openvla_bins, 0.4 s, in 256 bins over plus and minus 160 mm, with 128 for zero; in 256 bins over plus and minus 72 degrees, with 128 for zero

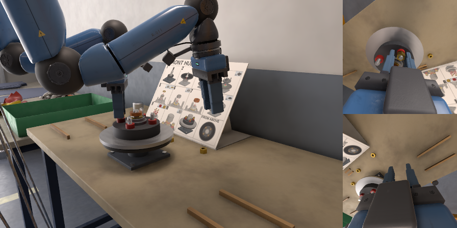R 102 -20 649, 17 94 30, 27 25 -93, 34. L -154 -5 796, 1 96 27, -6 -26 96, 30. Base. Camera 341, -2 -96 -26

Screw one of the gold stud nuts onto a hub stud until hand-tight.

128 128 128 128 128 128 92 128 127 130 127 90 117 82 128 128 128
